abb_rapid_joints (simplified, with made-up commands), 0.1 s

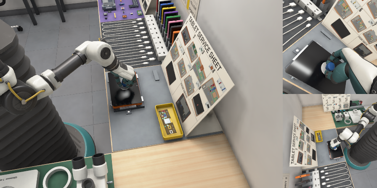R joints -5 14 99 -4 -72 42, 385 -349 818, -12 10 -99, 79 -59 -15, 16, tips 15 33 124, 24 66 125, 5 63 125, -10 43 56, -22 42 51. Torso joints 449. Base. Camera -60 -851 1541, 48 43 -77, 65 -76 -2
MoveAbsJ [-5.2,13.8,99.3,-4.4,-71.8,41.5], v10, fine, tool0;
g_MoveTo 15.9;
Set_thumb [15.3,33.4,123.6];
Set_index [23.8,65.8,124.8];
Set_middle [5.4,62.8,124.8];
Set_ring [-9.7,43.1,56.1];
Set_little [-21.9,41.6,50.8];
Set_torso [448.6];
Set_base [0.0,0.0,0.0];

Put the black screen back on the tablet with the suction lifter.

MoveAbsJ [-4.8,13.8,98.3,-4.9,-70.8,41.6], v40, fine, tool0;
g_MoveTo 0.6;
Set_thumb [16.3,42.4,120.6];
Set_index [22.9,61.8,123.9];
Set_middle [6.5,60.8,123.8];
Set_ring [-9.8,43.3,55.9];
Set_little [-21.2,41.9,51.5];
